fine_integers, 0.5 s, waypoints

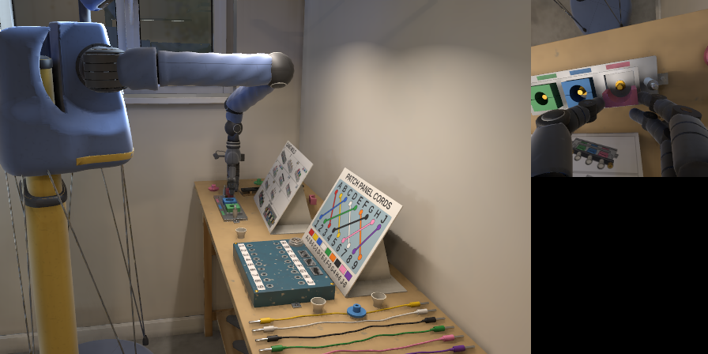R 617 -1 923, -5 -8 -100, 44 89 -9, 46, tips 0 -36 177, 15 37 179, -15 28 177. Base. Camera -225 -1920 1566, 45 85 -27, 89 -46 2
61745,-148,92301,-7128,-30209,1336,4554,0,-3558,17678,1517,3720,17879,-1517,2772,17690,0,0,0

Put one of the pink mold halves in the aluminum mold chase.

61686,-161,91710,-7257,-30164,1318,3028,0,-2903,17551,1517,2650,17683,-1517,2782,17684,-1,-3,0
